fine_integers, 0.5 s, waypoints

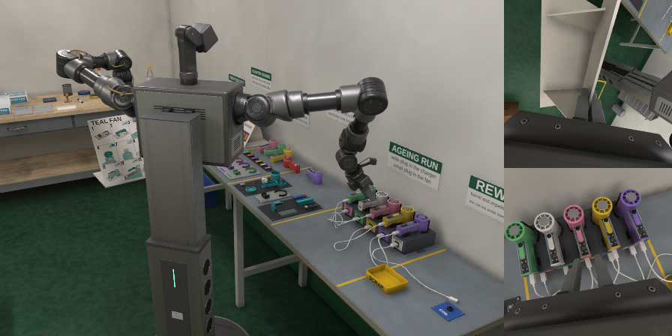R 297 -653 970, 27 -47 -84, -79 -61 9, 25. L 332 416 1198, -31 -39 -87, -54 -67 50, 3. Base. Camera -1430 -696 1782, 88 28 -38, 30 -96 -1
29732,-65258,97024,24725,-11688,6714,2462,33232,41597,119755,24860,-8776,-2320,268,0,0,0

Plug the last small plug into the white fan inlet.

29600,-65225,96984,24716,-11700,6690,2462,33319,41590,119792,24813,-8761,-2336,37,-2197,65,-655
